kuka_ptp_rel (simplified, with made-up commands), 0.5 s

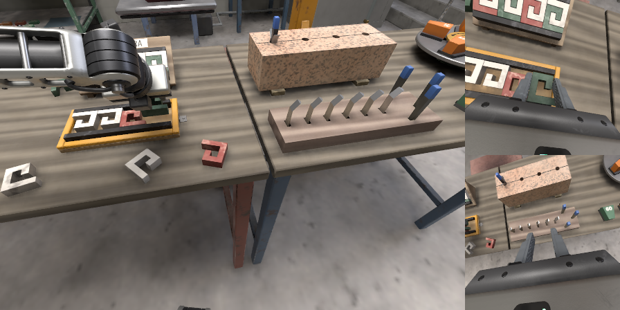R joints 89 59 -42 105 -96 105 25, 471 -298 310, 55 15 -82, 26 -97 0, 33. L joints 98 49 -105 115 -133 76 90, 530 221 77, 65 17 -74, 26 -97 0, 42. Torso joints 359. Base. Camera 117 5 378, 64 5 -76, 7 -100 0

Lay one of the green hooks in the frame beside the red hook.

R: PTP_REL {A1 -0.06, A2 0.03, A3 0.00, A4 -0.01, A5 -0.01, A6 -0.06, A7 -0.04}
L: PTP_REL {A1 -1.63, A2 -0.34, A3 -0.50, A4 -0.58, A5 -1.80, A6 -0.80, A7 0.87}
L: GRIP(31.6)
